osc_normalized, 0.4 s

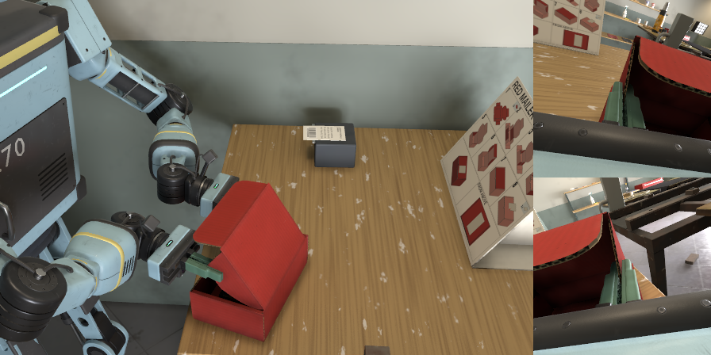R 482 -16 135, 99 -9 -10, -10 -99 -4, 2. L 488 194 137, 99 5 -10, 6 -100 6, 2. Base. Camera 860 -729 917, -30 76 -58, 93 36 -1

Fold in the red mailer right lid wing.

[-0.039, 0.001, -0.075, 0.003, -0.204, 0.002, 0.94, -0.039, -0.006, -0.070, -0.008, -0.191, -0.007, 0.94, 0.000, 0.000, 0.000]
